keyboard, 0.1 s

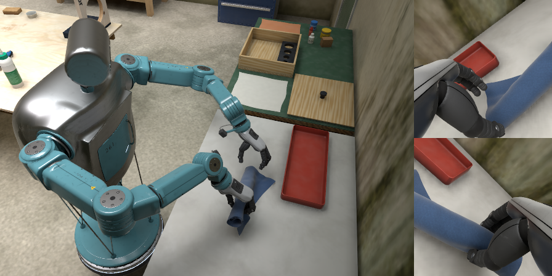R 105 882 545, 0 100 0, 95 0 -32, 23, tips 15 26 124, 21 64 125, 4 65 125. L 165 890 736, -7 98 -18, -94 0 35, 62, tips 15 -8 125, 22 -85 125, 4 -85 125. Base. Camera 962, 0 72 70, 100 0 0

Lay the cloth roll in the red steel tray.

R> x15
